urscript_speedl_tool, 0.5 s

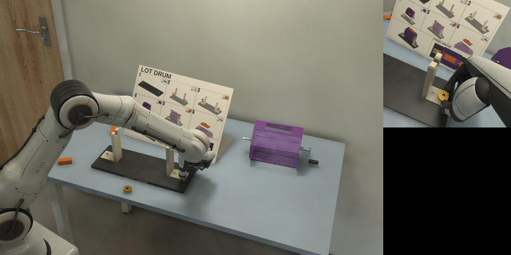R -16 1072 1234, -25 96 11, 38 0 92, 11, tips 15 47 174, 21 97 178, 9 62 105, -14 57 94, -30 55 84. Base. Camera 1116, 1 58 82, 100 -1 0

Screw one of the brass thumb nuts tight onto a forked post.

speedl(in_tool([-0.005, -0.001, -0.005, 0.00, 0.00, 0.00]), a=5)
rq_move(255)
set_thumb([0.010, -0.018, 0.008])
set_index([0.000, 0.000, 0.000])
set_middle([0.000, 0.000, 0.000])
set_ring([0.000, 0.000, 0.000])
set_little([0.000, 0.000, 0.000])
set_base([0.000, 0.000, 0.002])
